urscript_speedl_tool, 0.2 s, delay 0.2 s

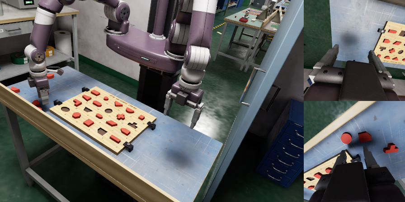R -424 622 840, 1 100 1, -60 0 80, 54. L 165 447 586, 0 100 -1, -84 0 55, 94. Base. Camera 682, 8 55 83, 99 -15 0

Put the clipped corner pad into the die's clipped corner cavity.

speedl(in_tool([0.029, 0.043, 0.026, -0.01, 0.00, -0.07]), a=5) # right
rq_move(108) # right
speedl(in_tool([0.000, 0.002, -0.001, 0.00, 0.00, 0.00]), a=5) # left
rq_move(0) # left
set_base([0.000, 0.000, 0.00])
